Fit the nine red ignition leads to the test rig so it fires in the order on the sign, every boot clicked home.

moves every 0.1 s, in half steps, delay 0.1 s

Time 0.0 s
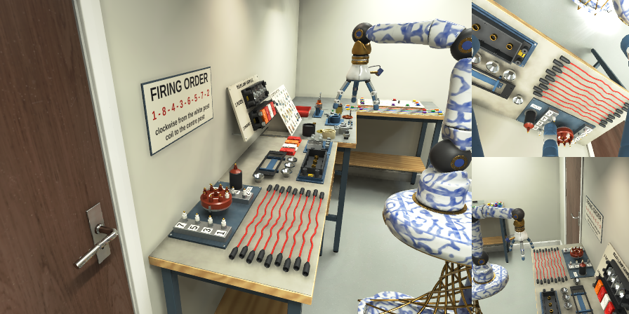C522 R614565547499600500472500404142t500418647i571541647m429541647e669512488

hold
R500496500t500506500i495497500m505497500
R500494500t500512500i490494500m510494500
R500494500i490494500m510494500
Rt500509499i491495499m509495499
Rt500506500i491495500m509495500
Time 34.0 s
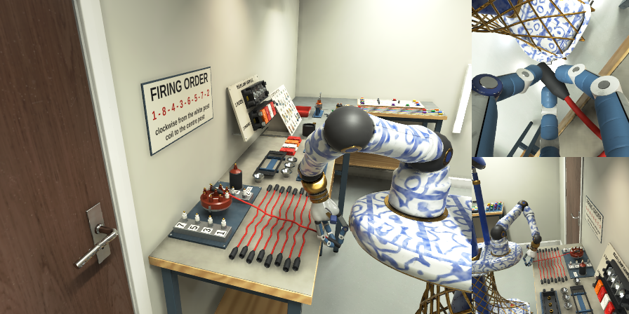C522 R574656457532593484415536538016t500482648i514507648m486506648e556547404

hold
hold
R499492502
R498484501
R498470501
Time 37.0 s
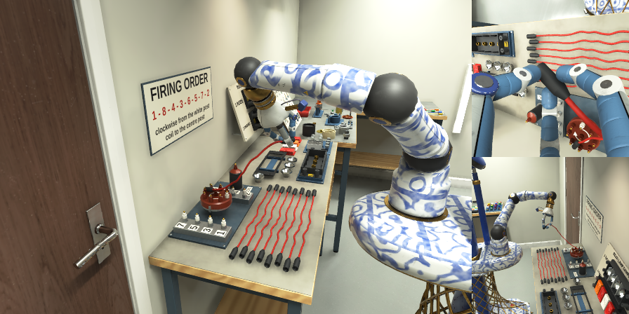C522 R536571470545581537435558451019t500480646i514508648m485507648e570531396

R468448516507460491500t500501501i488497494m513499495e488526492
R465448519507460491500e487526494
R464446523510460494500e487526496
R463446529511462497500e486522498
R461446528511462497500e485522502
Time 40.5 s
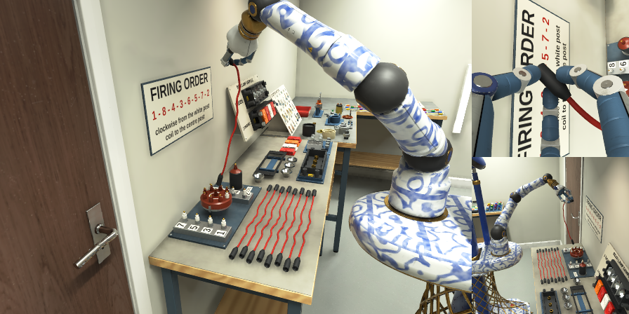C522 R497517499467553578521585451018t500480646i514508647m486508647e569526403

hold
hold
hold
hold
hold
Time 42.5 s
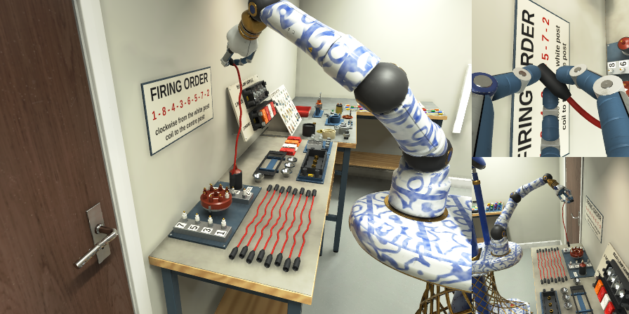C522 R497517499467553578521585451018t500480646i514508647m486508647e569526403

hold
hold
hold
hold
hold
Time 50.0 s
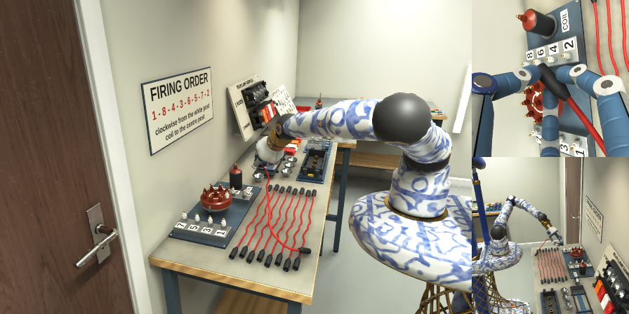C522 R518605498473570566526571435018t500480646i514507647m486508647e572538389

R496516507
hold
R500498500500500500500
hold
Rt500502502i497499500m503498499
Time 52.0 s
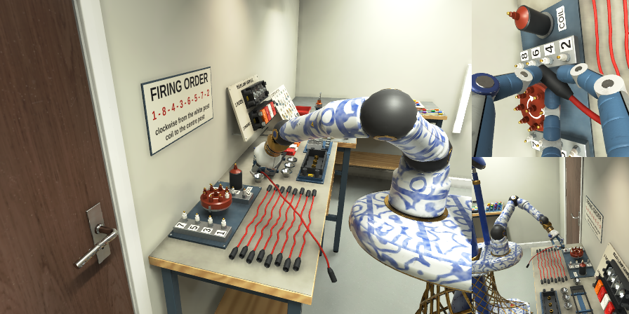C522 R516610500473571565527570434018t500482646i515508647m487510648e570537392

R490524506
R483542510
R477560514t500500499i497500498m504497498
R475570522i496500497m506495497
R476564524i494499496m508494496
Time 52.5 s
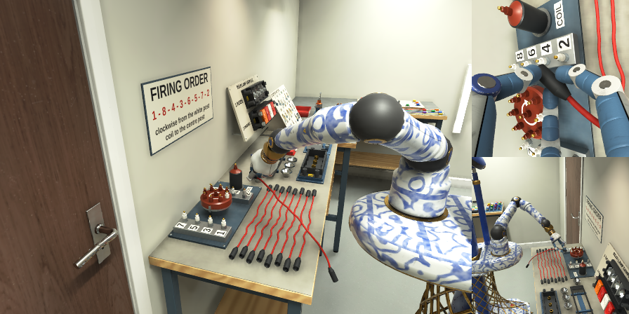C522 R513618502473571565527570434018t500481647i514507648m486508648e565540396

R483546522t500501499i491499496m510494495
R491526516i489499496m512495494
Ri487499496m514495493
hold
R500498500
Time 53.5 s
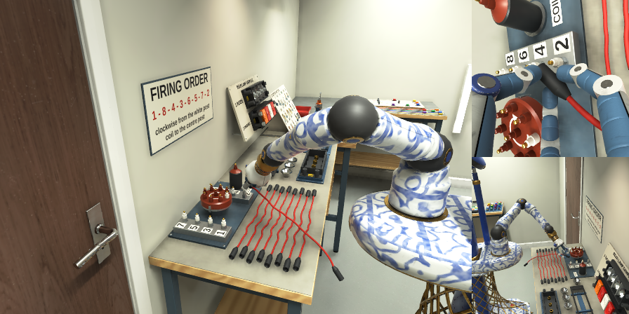C522 R509628507473571565527571435018t500481647i515508648m486508648e558542404

R494504513t500500499i486497493m511497495
R488508528498498499500
R482512541500498500500
R479512546i498500500m503496498
R484516529507498504500t500500499i497500500m505494497
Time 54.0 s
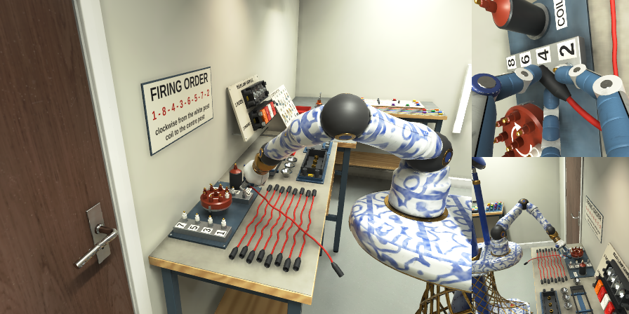C522 R507630512472571565528570434017t500481647i513507646m486509648e555542410

R495520511517500507500i496501500m507493495
R502520499524500509500i493500499m510492494
R499518496530500513500i490500498m512494494
R499514496529498515500i488499496m513497495
R501512498524500511500
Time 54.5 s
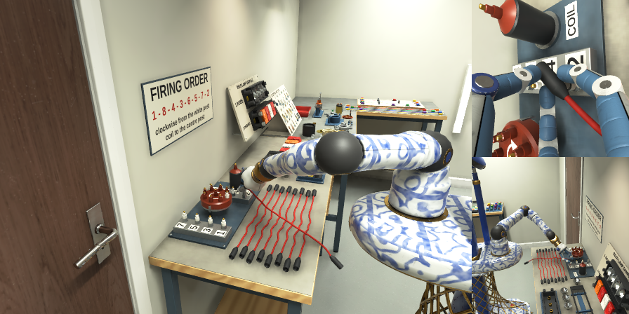C522 R505635516468559574524581446017t500481646i515508649m487503645e553564401

R501508498515500506500
Ri496497496m498510503
Rt500501501i494495494m495517505
Ri493494494m493525506
Ri491492493m494522504
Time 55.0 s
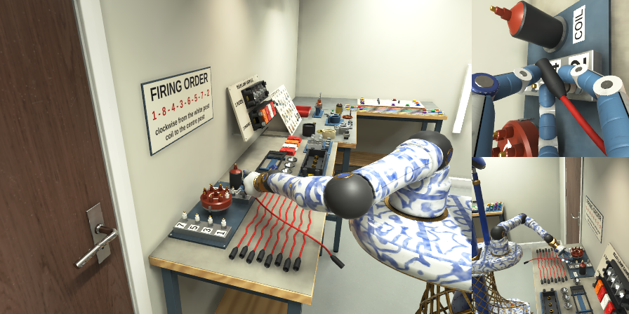C522 R505636515465548581519588456016t500480646i514508647m488506646e556580394

Rt500504500m497510501
Rt500505499i494492497m502490498
hold
hold
hold
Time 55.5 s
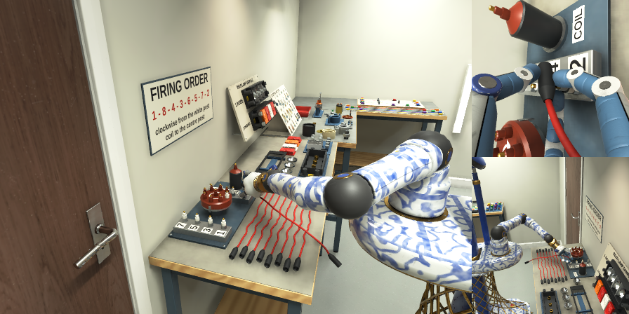C522 R505636515465548581519588456019t500480648i509506645m485515649e556580394

hold
hold
Ri503501502m503495499
Rm506494499
Rt500504498
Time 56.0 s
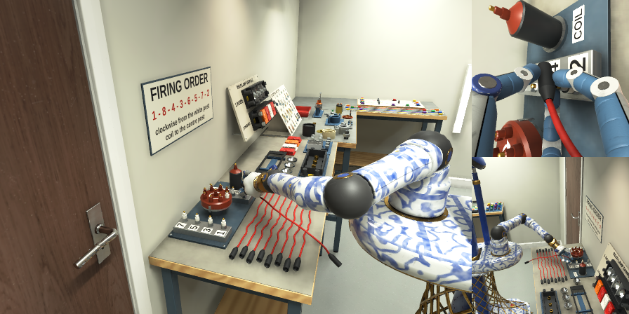C522 R505636515466548581519588456016t500480648i509506646m486510648e556580394

Rm503497499
Rt500514494i485490491m513492491
Rt500524487i472483479m526485480
Rt500525486i472482477m527485478
R502492501i473482479m526486480
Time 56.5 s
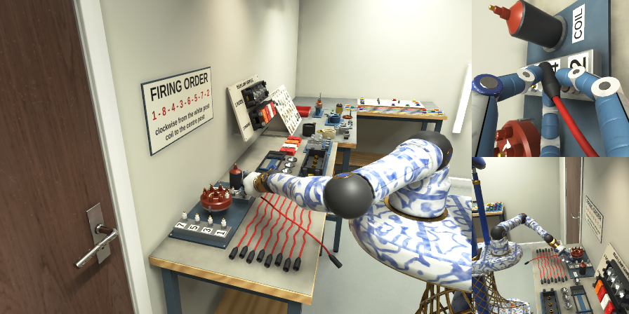C522 R505636515465548581519588456011t500483647i510508647m490505646e556580394

R500486500t500523487i475481479
R500474500493500502500m526487481
R498464501485502502500
R495460505472506503500
R491464508462508502500
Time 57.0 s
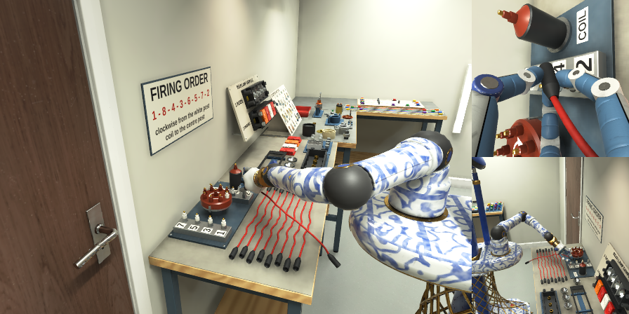C522 R505631515465552578518586452010t500484647i510508646m491505646e555572395

R489474509460508501500t500525485i472479475m529486477e502296638
R474474509465504505500t500528482i469477471m532484473e513352622
R473476509470504504500t500531480i467476467m534483469e507434571
R478482510468506501500t500528483i469477471m531484474e493494531
R475484514459510499500t500525485i472478475m527486478e482516532
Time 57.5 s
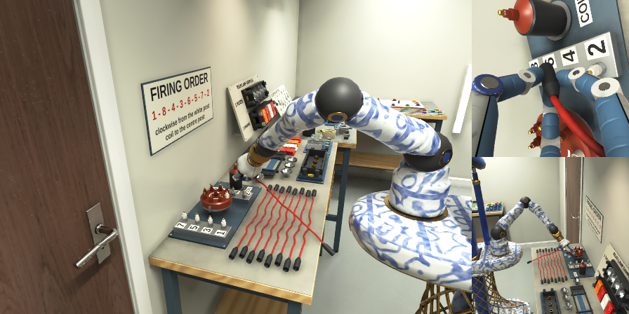C522 R500624517467572561513568427009t500484646i510508646m492505645e555535420

R463482519448514500500t500524487i474478477m525487481
R460482524445516497500t500527484i471477473m528485477
R458482523445516497500t500530481i467478470m531481471
R459484521443516496500t500531480i466478468m532480469
R459486520443516494500
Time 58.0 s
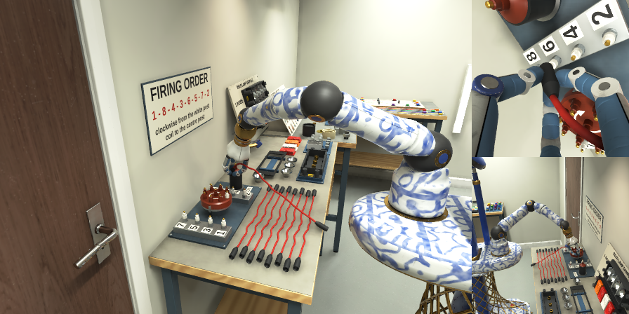C522 R492620521474592530502532405009t500484646i510508646m492505645e549539437

R464496517444516492500
R470510512446516493500
R482524505454514493500
R489532501462512493500
R493532496474506497500
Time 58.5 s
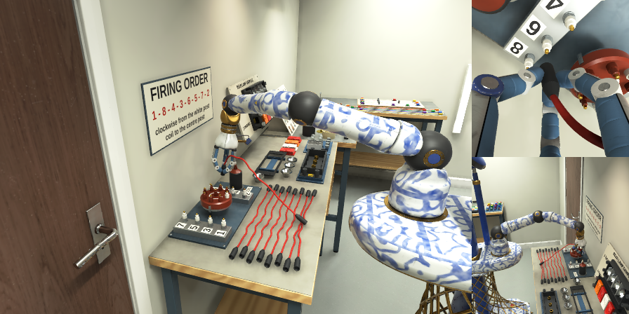C522 R484620524483598490488488402009t500484646i509509646m492505645e548552470

R497526497484504499500
Rt500528482i469479472m530483473
Rt500523487i475482480m524486481
hold
hold
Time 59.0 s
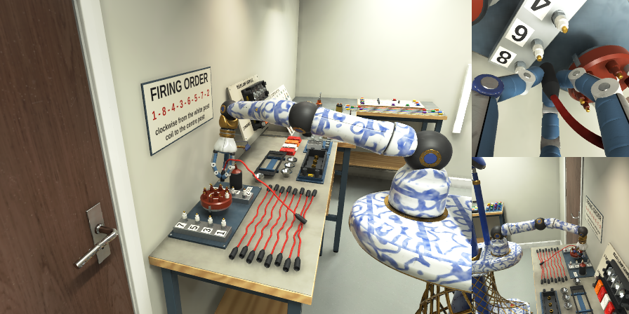C522 R483625524484596478484476404009t500484646i509509646m492505645e550560480

hold
hold
R498508501502498501500
R495516505
R495522505
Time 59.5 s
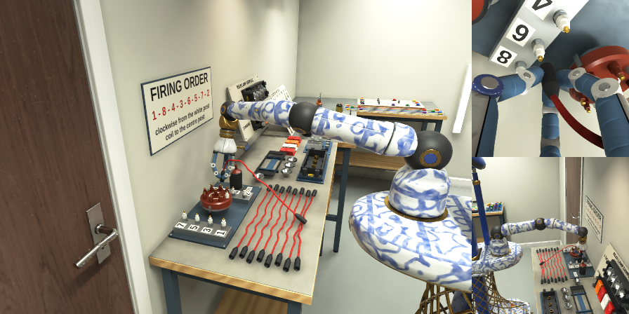C522 R483626524484596479485476404010t500484646i509509646m491505645e550561480

R497524503502500501500
R498522499
R498520499502500501500
R499516502511500497500
R498512501521500493500
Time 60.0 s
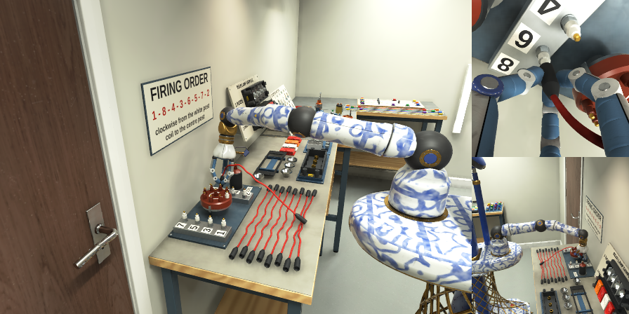C522 R482632525484597480485478404009t500484646i509509646m492505645e550564480

R496510499524502490500t500524486i473481478m526485479
R496512501521502491500t500527483i471479474m529483475
R498510501514500494500t500529481i468478470m532482471
R499508504507500498500t500531480i468477469m533481469
R499508504
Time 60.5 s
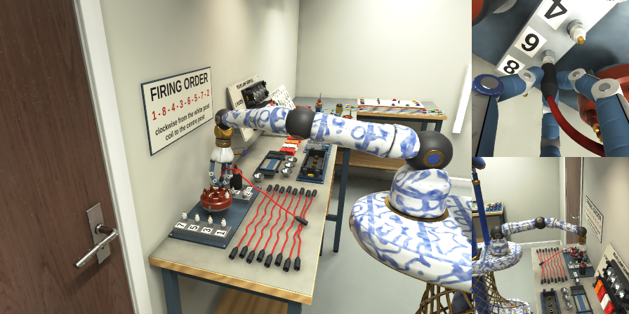C522 R481633524490599496484494401009t500484646i508509645m492505645e546563472

hold
hold
R501518504
R501528504
R501536504
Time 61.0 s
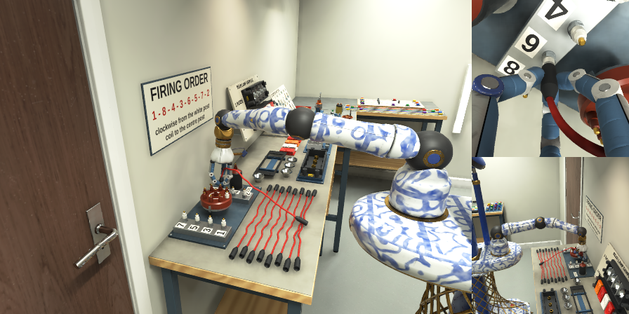C522 R481633524489599496484494401008t500484646i507509644m492505645e546563471

R501540504
R503540505
Rt500524484i481481479m527489478
Ri488480483
hold
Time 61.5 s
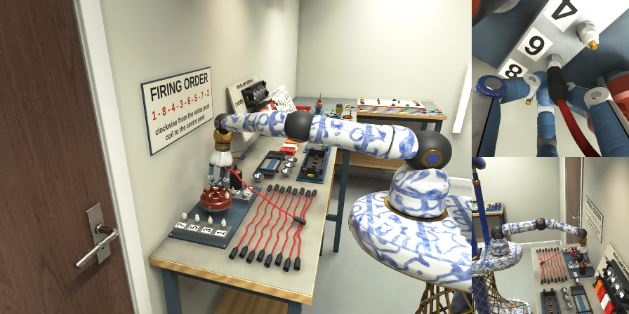C522 R480637525488599497484495401002t500491643i491508637m495496640e546565472

Rm528491477
Rt500524484i488479483
Ri487481483m528490477
Rt500519488i493484489m523494484
Rt500504497i509494502m506504498
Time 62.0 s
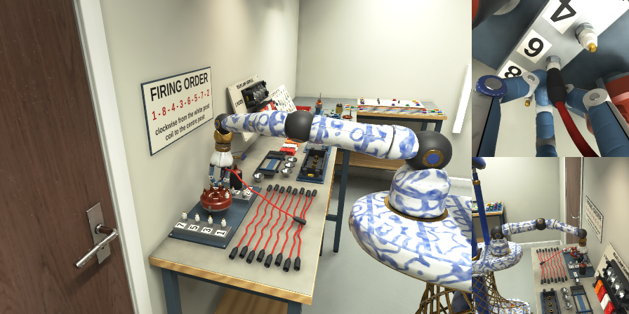C522 R481637525489599497484495401006t500489645i488508636m494495640e546565472

Rt500490501i527504510m488514505
Rt500486502i533507511m484517506
Rt500485503i536507511m484518507
Rt500492502i532505508m490512504
Rt500498501i514500503m497505501
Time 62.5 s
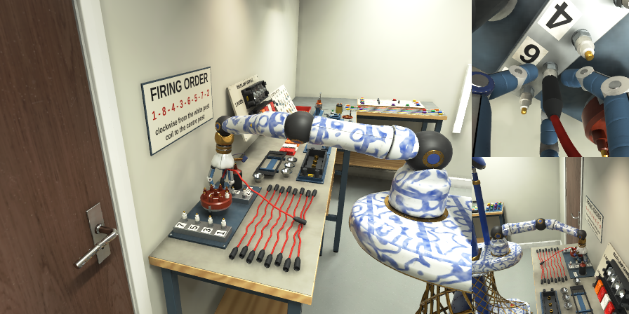C522 R482639525490599496484495402031t500475646i519514646m480510646e546566471

Rt500501500i500498500m500501500
Ri493496499
hold
Rt500501500i496499499
hold
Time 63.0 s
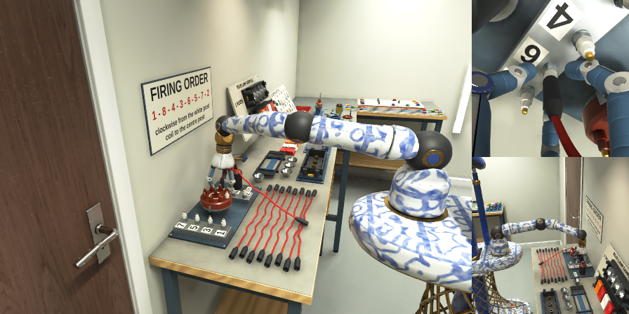C522 R482639525490599496484494402034t500475647i522512647m479513647e546565471

Rt500501500i498500500m501499500
R501494498t500501500
R504486495
R504478495
R503478497
R500478500
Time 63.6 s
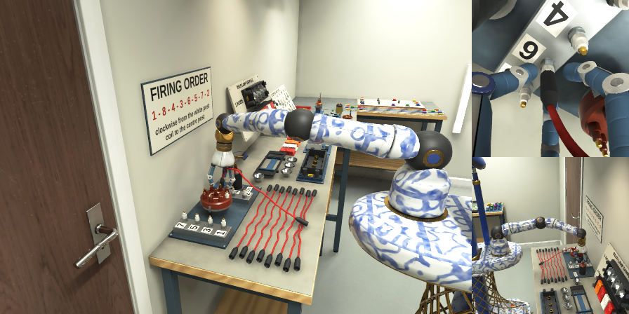C522 R482636524489599496484494402031t500476647i520512647m479512647e545563470

R500478500i500499499
R500476500
R500478500
R500486500
Ri501501500
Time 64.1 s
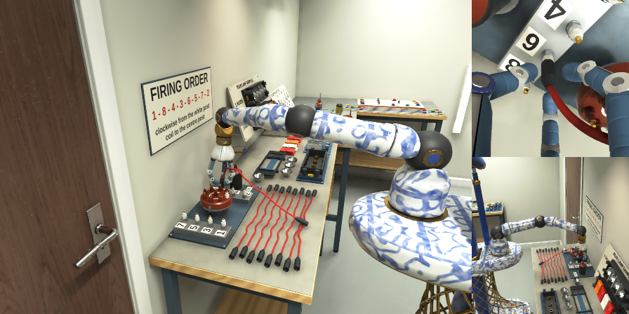C522 R482630524489599496484495402030t500476647i520511646m479512647e546561470

hold
hold
R502500501t500505500i497499501m504498500
R506502502m505497500
R506502502t500505500i496498500
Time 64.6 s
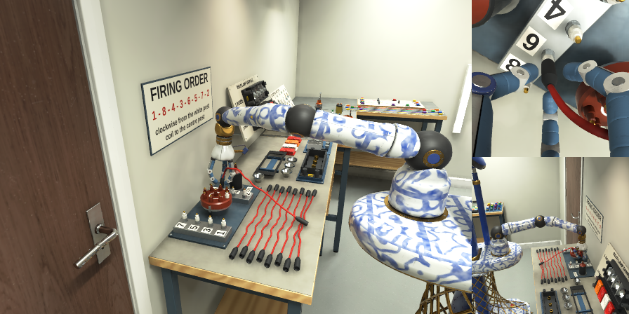C522 R483630524490599496484494402028t500479647i520511647m481511647e546560469

R504502501t500505500i495497500m505497500
Rt500505500i495497500m505497500
Rt500505500i495497500m505497500
Rt500501500i495497500m505497500
Ri495497499m501500499
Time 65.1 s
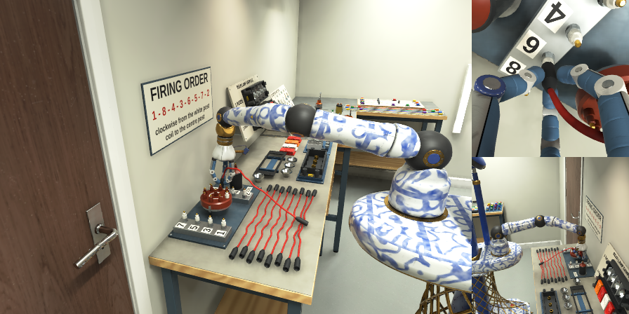C522 R483631525490599496484494402015t500485647i514508647m486508648e546560469

Ri495497500
Rt500509496i491495495m511494494
Rt500520490i478488485m524486485
R499502502501502498500t500525486i473484478m530483478
R497504503
R495506503i474485479
